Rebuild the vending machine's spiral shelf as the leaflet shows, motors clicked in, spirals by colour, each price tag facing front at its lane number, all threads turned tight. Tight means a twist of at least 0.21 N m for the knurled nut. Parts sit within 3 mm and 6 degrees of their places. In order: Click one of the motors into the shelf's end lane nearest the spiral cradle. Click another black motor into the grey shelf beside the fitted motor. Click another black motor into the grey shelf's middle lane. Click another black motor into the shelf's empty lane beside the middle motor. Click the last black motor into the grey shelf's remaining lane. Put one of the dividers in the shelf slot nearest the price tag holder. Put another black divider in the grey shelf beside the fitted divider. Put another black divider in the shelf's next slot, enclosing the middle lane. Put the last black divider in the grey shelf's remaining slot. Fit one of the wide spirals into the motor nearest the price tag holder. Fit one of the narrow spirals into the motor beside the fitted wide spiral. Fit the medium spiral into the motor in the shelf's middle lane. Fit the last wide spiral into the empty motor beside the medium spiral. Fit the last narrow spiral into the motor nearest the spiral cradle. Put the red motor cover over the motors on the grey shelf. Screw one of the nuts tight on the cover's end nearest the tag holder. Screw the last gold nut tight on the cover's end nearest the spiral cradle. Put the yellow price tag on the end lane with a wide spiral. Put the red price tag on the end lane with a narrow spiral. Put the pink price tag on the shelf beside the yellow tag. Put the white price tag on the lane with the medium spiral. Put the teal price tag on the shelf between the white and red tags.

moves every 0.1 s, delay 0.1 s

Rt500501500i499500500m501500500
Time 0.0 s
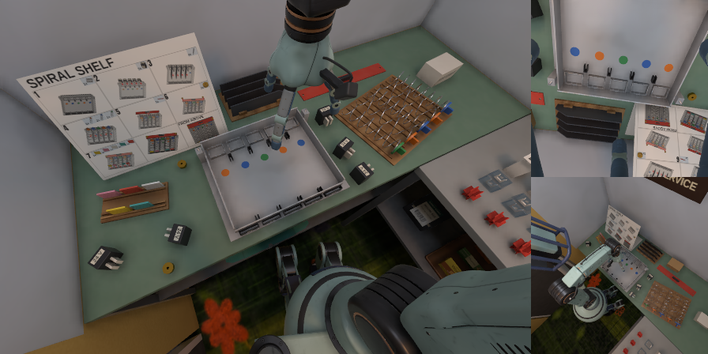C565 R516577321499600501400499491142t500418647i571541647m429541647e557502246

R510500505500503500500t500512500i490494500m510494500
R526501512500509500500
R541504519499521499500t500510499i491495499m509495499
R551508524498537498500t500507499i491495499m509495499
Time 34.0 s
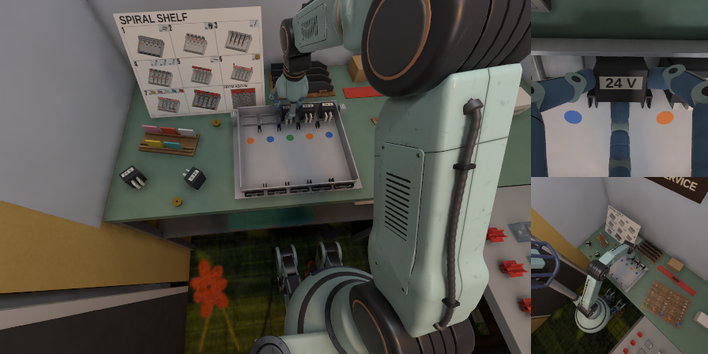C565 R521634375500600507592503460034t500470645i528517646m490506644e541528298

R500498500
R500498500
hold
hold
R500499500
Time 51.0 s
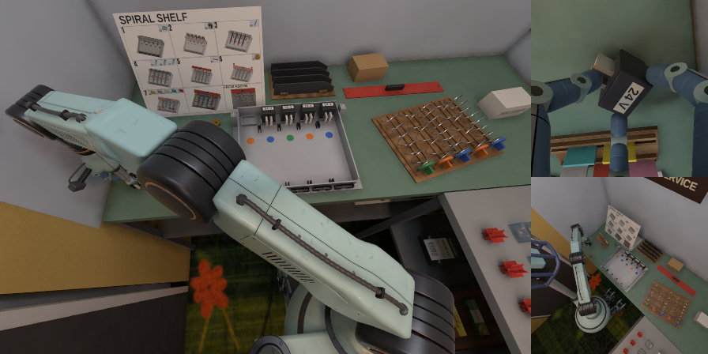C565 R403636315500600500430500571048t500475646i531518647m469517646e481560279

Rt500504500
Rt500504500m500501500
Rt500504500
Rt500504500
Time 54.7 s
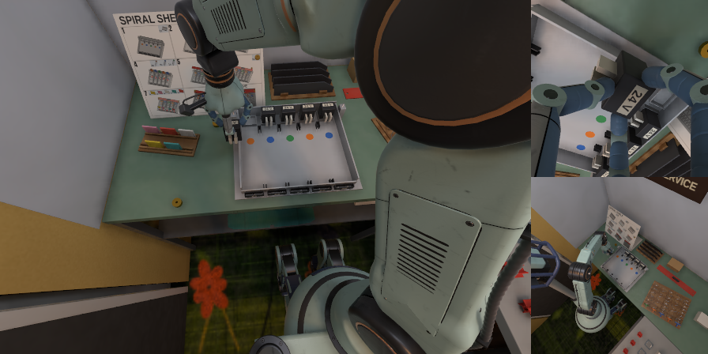C565 R479610339500600500491500600035t500487644i528515646m472515646e532516279

B542485500
B550482500
Rt500522487i464482479m536482478 B551482500
B544485500
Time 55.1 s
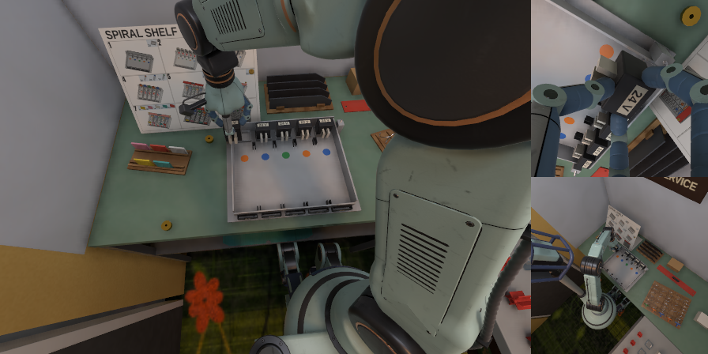C565 R479611339500600500491500600035t500487644i528515646m472515646e531516275

B533488500
B519493500
hold
hold
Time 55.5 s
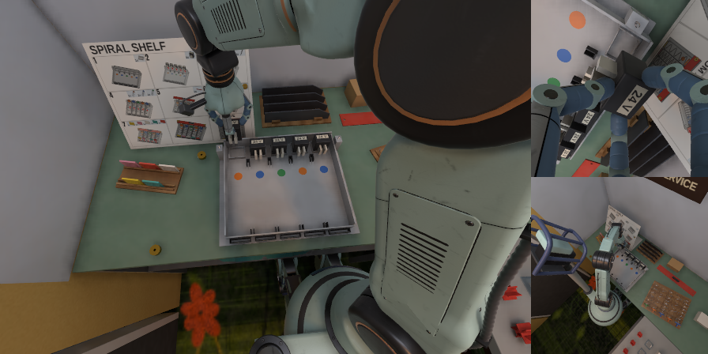C565 R479611339500600499491501600035t500487644i528515646m472515646e531516277

hold
hold
hold
hold
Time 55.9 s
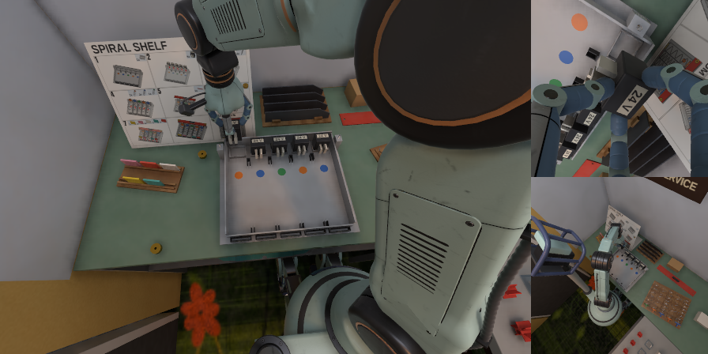C565 R479611339500600500491500600035t500487644i528515646m473515646e532516278

hold
R500511500t500521488m537483478
R500522500
R500524499
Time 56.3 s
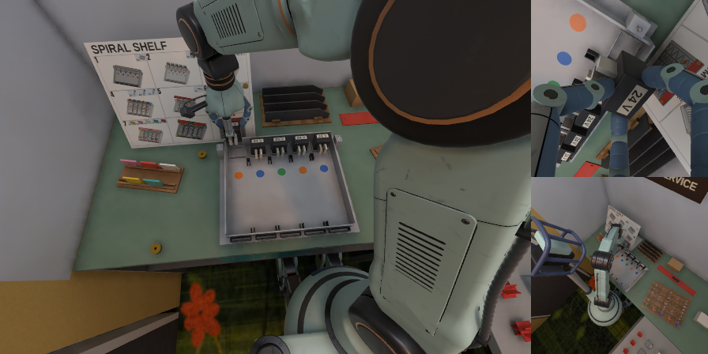C565 R479614339500600500491500600035t500487645i528515646m473516646e531516279

R500519499
R500510500
hold
Ri463483478
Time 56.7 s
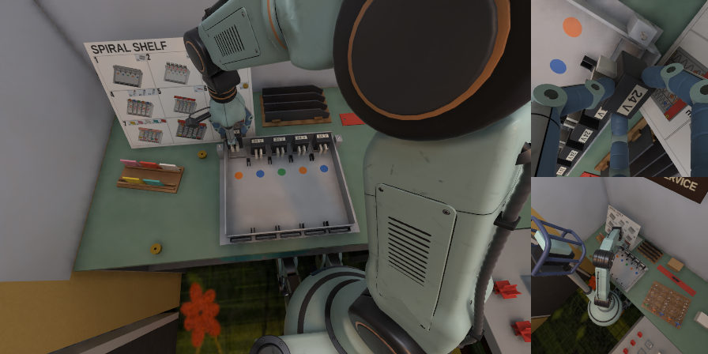C565 R479621339500600500491500600035t500487645i528515646m473516646e530518281

hold
R500501499501500500500
R500508499503501500500
R500514499504501499500
R500518499
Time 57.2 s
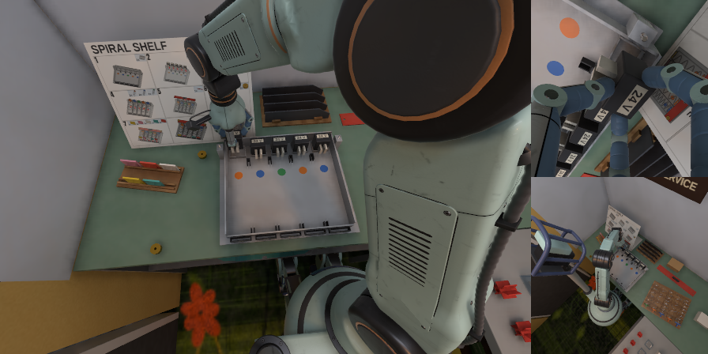C565 R479623339500600502492498600035t500487645i528515646m473516646e529518281

R499518499501501500500
R500516500
R501514500
R500512500
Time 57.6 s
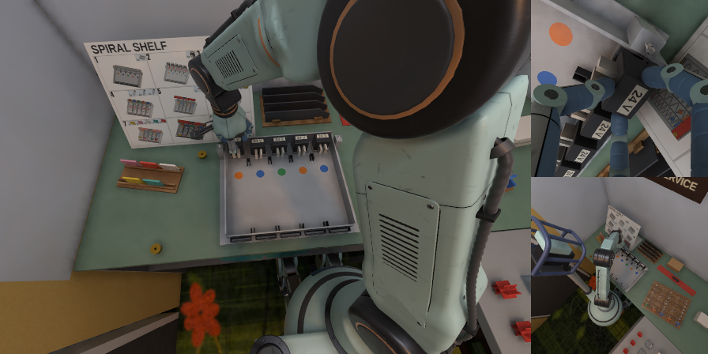C565 R479631339501600504493496600035t500487645i528515646m473516646e527520283

R500512500
R500512500
R500514500
R500514500t500523485i465481480m534480480
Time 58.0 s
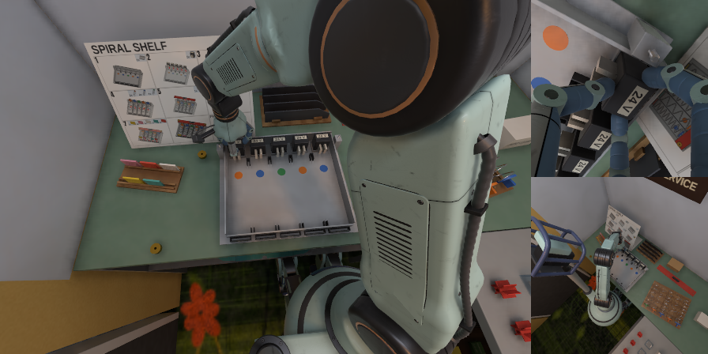C565 R479634339500600505493495600035t500487644i528515645m473516645e526521284

hold
hold
R500507501
R500502501
R500500501
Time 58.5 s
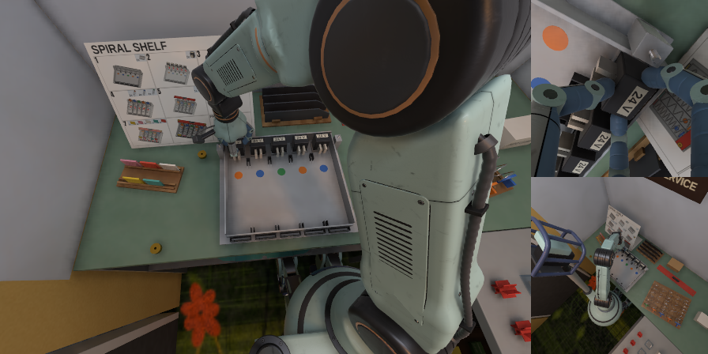C565 R479634339500600505492495600035t500487644i528515645m472515645e526521284

R500498500
R500497500
hold
hold
R500498500t500513493i481490492m519490492
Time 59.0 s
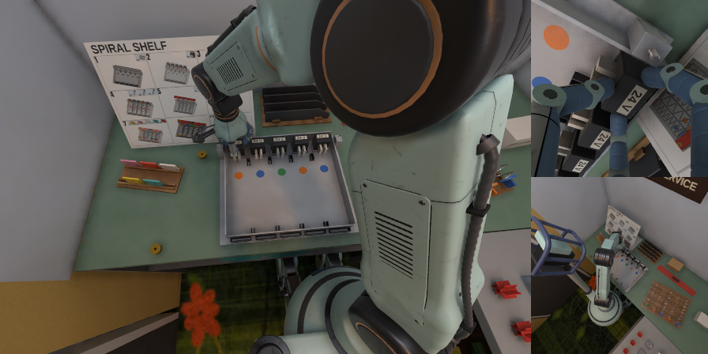C565 R479634339500600504493496600035t500487644i528515645m472515646e527521284

Rt500500499i499500500m501500500
Rt500498500i502501500m498501500
hold
hold
hold
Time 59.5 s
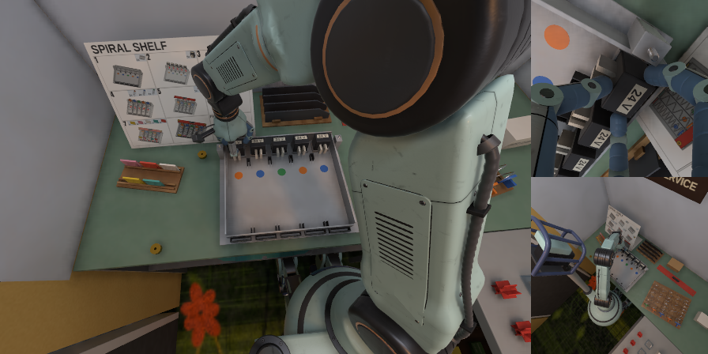C565 R479633339500600504493496600041t500484645i531516646m470516646e527521284

Ri499500500
Rm501500500
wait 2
R500490500
R501480502t500500499
R507472507t500499500i498499500
R516469515499500500500t500496503i495499501m504498501
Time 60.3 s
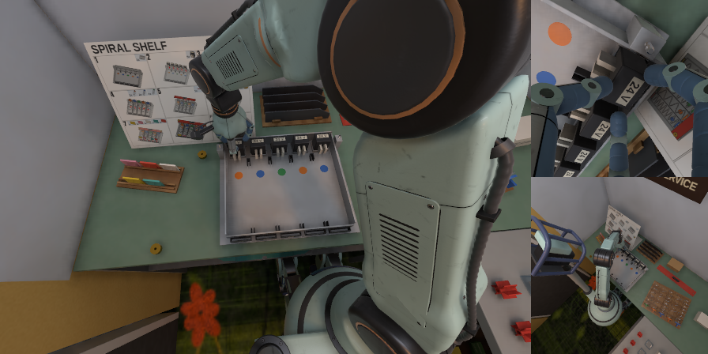C565 R480627339500600504493496600040t500484644i530516646m470516646e529518282

R529475527498499500500t500496503i490496501m510495501
R538486537498499500500i490495500m510495500
R543494541498500500500t500502499i497498499m503499499
R544498542498500499500t500510495i489494494m511494494
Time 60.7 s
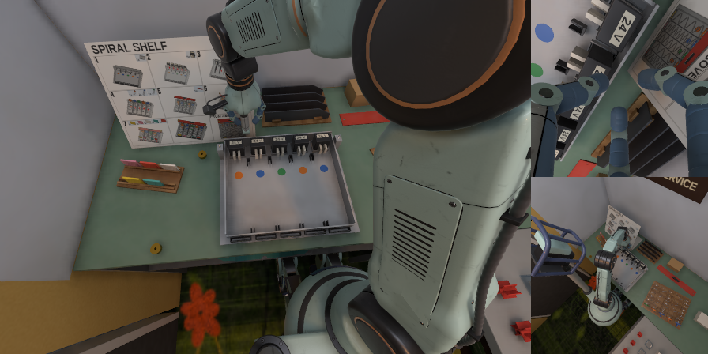C565 R491619350500600502492498600031t500480647i522513647m478513647e534518283

R544500541498500499500t500502499i497498499m503498499
R543501541498500500500t500505498i491495497m510494497
R543501541498500500500t500508496i487493494m513493494
R543502541i487492493m514492493
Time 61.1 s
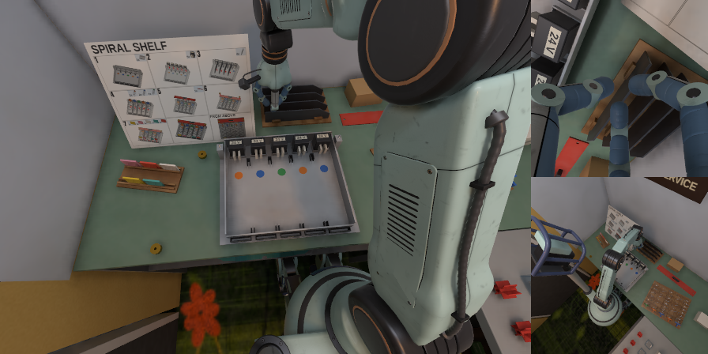C565 R510618368500600498492502600017t500486645i515509644m484509644e538524293

R541508539499500499500t500491504i506504505m493504505
R536514534499500499500t500488505
R523520522
R510521510
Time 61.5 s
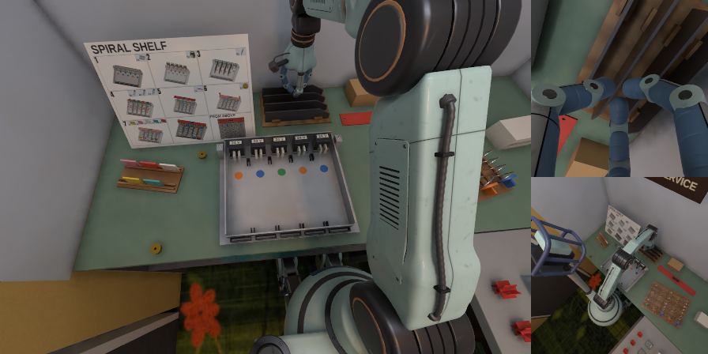C565 R527621384500600495492505600016t500483646i513508645m486508645e543535305

R502513502m499501500
Ri501500500
hold
hold
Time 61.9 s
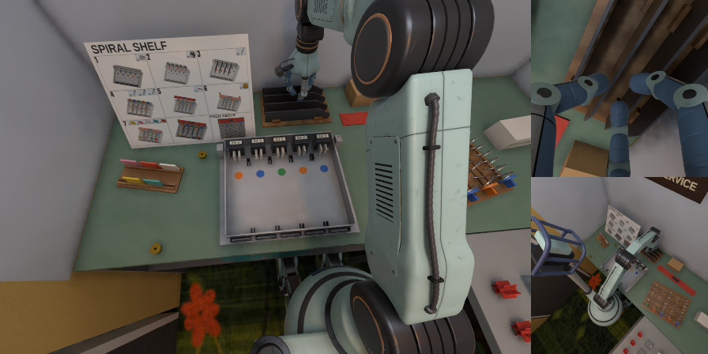C565 R530627387501600496492504600024t500480646i517510647m483510647e544538308

R497509499
R496519498501499501500
R497522499
R499519499
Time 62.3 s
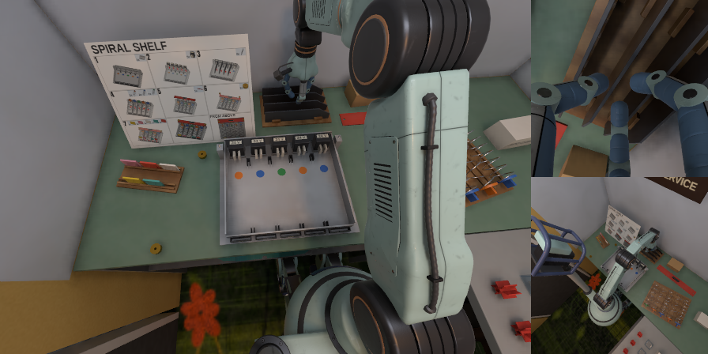C565 R529631387500600496491504600024t500480646i517510647m483510647e543539308

R499511499
R500504500
R500500500
Rt500505500i495497500m504497500
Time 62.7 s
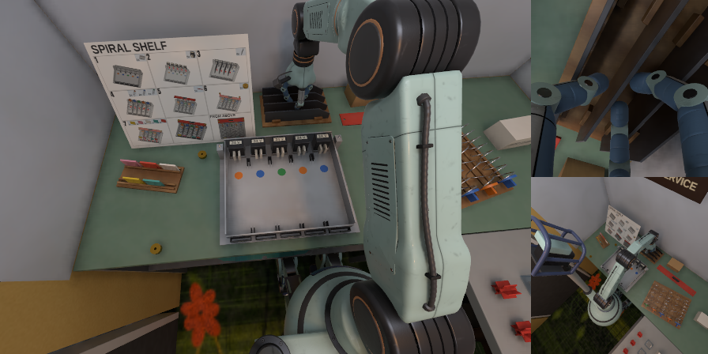C565 R529636386500600497491503600024t500480646i517510647m483510647e543540310

hold
Rt500505500i495497500m504497500
Rt500505500i495497500m505498500
Rt500504500i495497500m505498500
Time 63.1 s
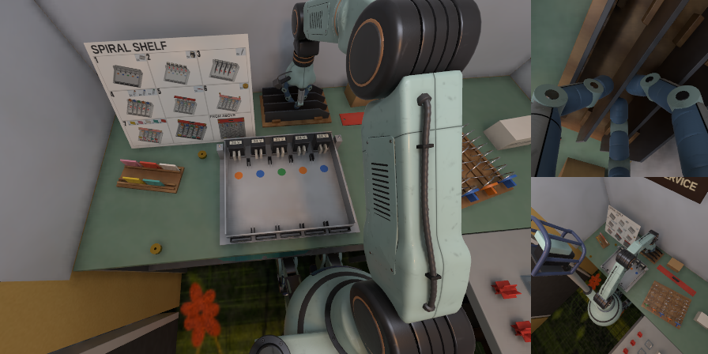C565 R529636386500600497491503600012t500486646i512507647m487507647e543540309

Rt500505500i495497499m505498500
Rt500499500i494497499m505497500
Rt500499500i494496499m503498500
Rt500507496i492494495m507495495
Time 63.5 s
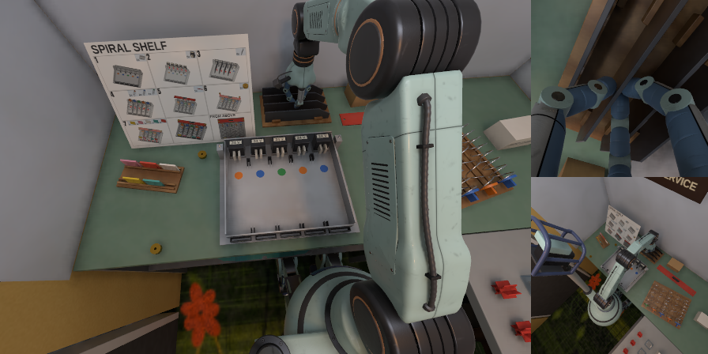C565 R529636386500600497491503600005t500487647i507505647m492505647e543540309

Rt500515493i485491489m515491489
Rt500519489i480488483m520488484
Rt500518490
Ri481488485m519489486
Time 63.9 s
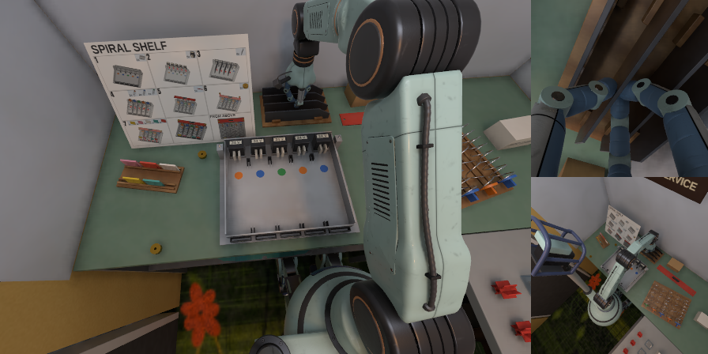C565 R529636386500600497491503600000t500489646i505504646m494504645e543540309

hold
hold
R500489500
R500476500
R500462499500501500500
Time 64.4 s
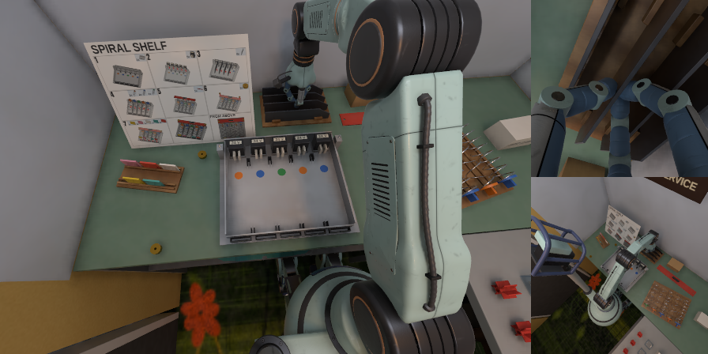C565 R529634386500600497491503600000t500490646i505504646m494504645e543540309

R500454493500502500500
R499460474500508500500
R498471453500516500500
R497484440499524500500
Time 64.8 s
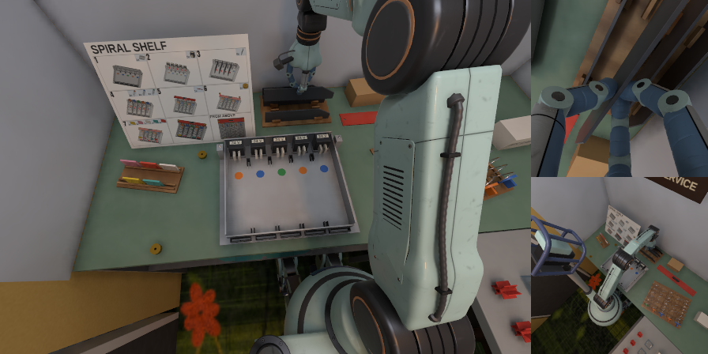C565 R529616378500600497500503600000t500490646i505504646m494504645e545525296

R497492436499529500500
R497498436499531499500
R496500436499531500500
R495500436499531500500
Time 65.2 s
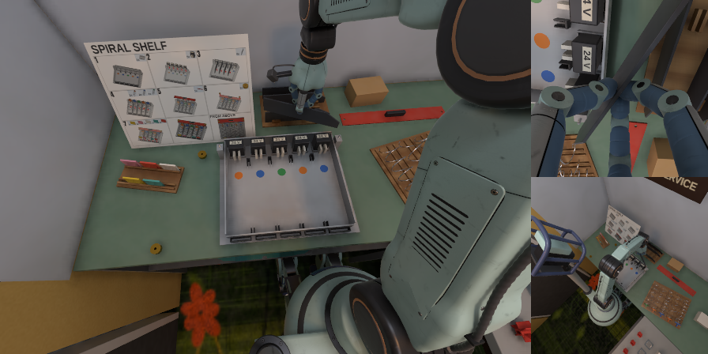C565 R527613355499600498536502593000t500490646i505504646m494504645e547514280

R492499435498532500500
R486500437498532500500
R478500440499531500500
R468500446499531500500
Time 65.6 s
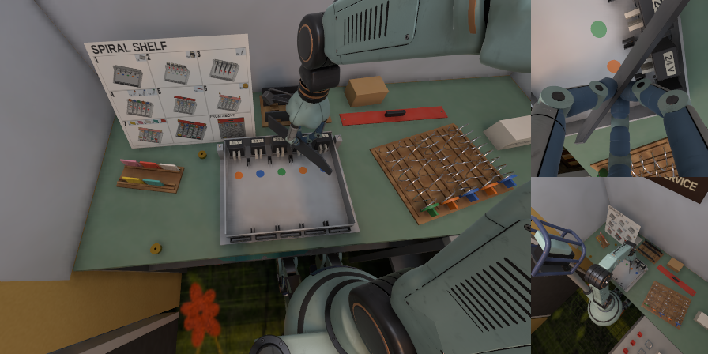C565 R524613327497600498574503567000t500490646i505504646m494504645e551505259

R458500454499531501500
R448502467499530501500
R444506478499527501500
R454520488499518501500
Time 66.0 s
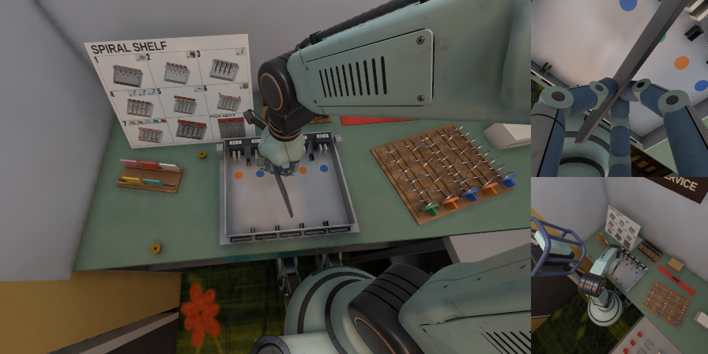C565 R506613308496600500596504527000t500490646i505504646m494504645e554503252

R469533493499509501500
R484534497500504501500
R495526499
R500514500
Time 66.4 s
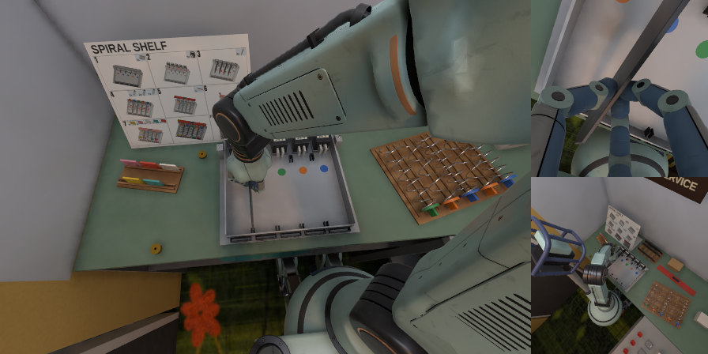C565 R492626303496600500599504509000t500490646i505504646m494504645e544506262

R500505500
hold
hold
R500505502502500501500
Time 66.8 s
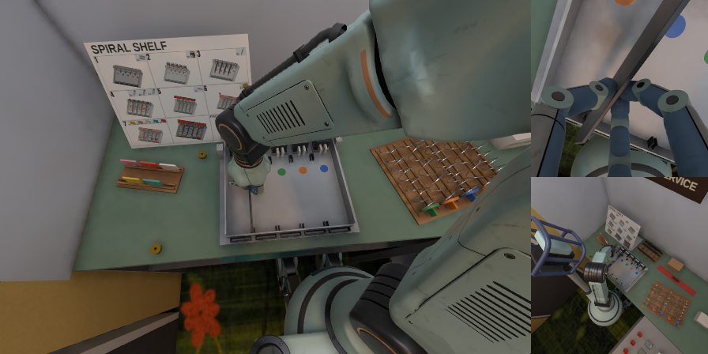C565 R492628304495600500599505509000t500490646i505504646m494504645e543506262

R500509503505499502500
R500508500
R500504497
R500506498498500500500
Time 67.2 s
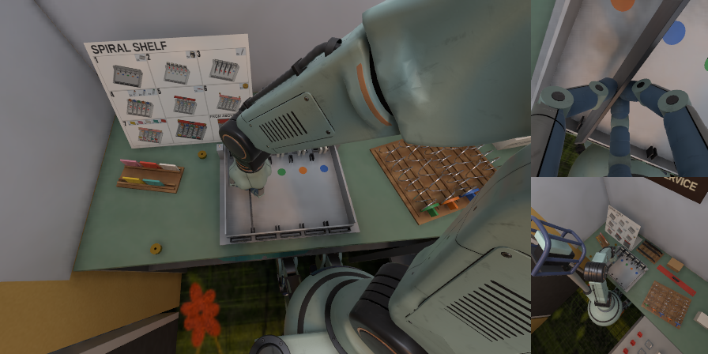C565 R492631304494600504599506510000t500490646i505504646m494504645e543507263

R499509500496500500500
R500512501
R500512500
R500507500499500500500
